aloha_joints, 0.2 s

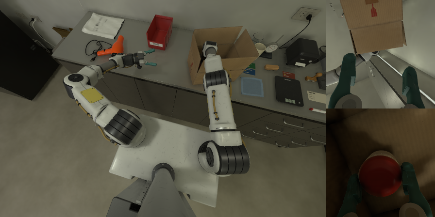R joints -18 80 -23 36 25 54 166, 668 -72 912, 22 2 -97, 29 -96 5, 60. L joints 73 89 65 86 17 54 -142, 541 230 1025, 43 -90 -7, 83 37 41, 72. Torso joints 728. Camera 0 18 1605, 37 10 -93, 27 -96 0
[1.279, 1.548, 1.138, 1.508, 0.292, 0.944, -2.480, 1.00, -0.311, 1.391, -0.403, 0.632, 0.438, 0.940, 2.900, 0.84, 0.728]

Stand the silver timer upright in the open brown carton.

[1.277, 1.549, 1.138, 1.505, 0.292, 0.946, -2.481, 1.00, -0.309, 1.408, -0.405, 0.609, 0.437, 0.950, 2.907, 0.71, 0.729]
